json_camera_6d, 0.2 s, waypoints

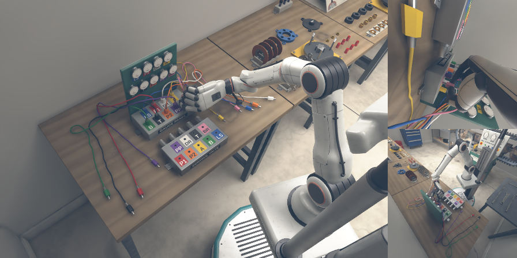R -51 -143 1285, -84 -21 50, -50 68 -54, 1, tips 25 49 155, 27 80 157, 10 64 88, -15 61 79, -32 60 71. Base. Camera 1059, 5 -57 -82
{"arm": {"position": [-0.051, -0.143, 1.285], "rotation": [0.229, 0.697, 0.680, -0.495, 0.684, -0.535], "gripper": 0.001, "thumb": [0.025, 0.049, 0.155], "index": [0.027, 0.080, 0.157], "middle": [0.010, 0.064, 0.088], "ring": [-0.015, 0.061, 0.079], "little": [-0.032, 0.060, 0.071]}, "base": [0.000, 0.000, 0.000]}

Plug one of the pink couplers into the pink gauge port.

{"arm": {"position": [-0.051, -0.138, 1.291], "rotation": [0.228, 0.697, 0.679, -0.495, 0.684, -0.536], "gripper": 0.000, "thumb": [0.026, 0.061, 0.149], "index": [0.028, 0.068, 0.151], "middle": [0.010, 0.064, 0.088], "ring": [-0.015, 0.062, 0.079], "little": [-0.031, 0.060, 0.070]}, "base": [0.000, 0.000, 0.000]}
